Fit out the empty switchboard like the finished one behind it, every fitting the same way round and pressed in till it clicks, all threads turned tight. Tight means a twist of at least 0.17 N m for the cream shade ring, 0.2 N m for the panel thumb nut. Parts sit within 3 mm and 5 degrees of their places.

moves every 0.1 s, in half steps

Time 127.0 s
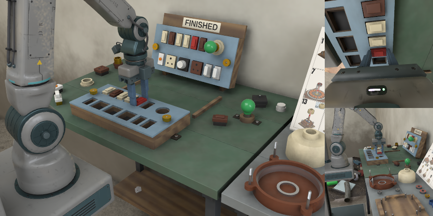C528 R476631504500600499563500577043e434516452

R502502503
hold
hold
hold
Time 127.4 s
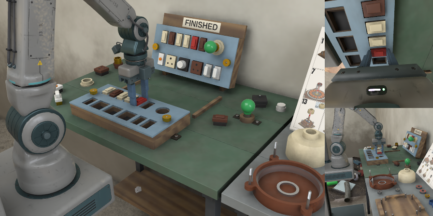C528 R476631504500600499563501577043e433517451

hold
hold
R502500503
R502498503
hold
hold
R500500500
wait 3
R500500500500500500516
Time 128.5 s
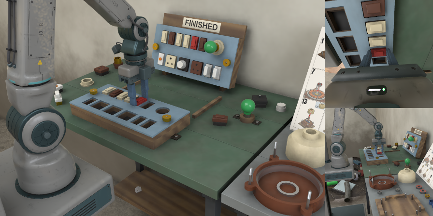C528 R476631504500600499563501577043e433516451

hold
hold
hold
R502492499
R507476500
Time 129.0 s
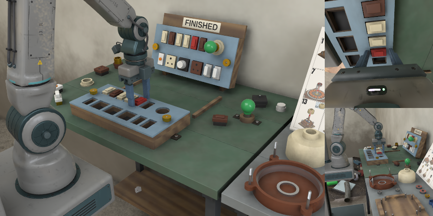C528 R476630504500600499563501577059e433516451

R523462496500506500500
R553458484500520500500
R581466472500534500500
R602480465500548500500
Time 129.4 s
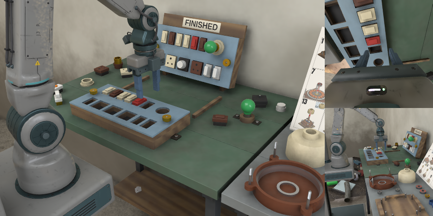C528 R486622501500600499573501568059e433516450

R613490463500560500500
R616498461500568500500
R616504461500570500500
R614512462500570500500
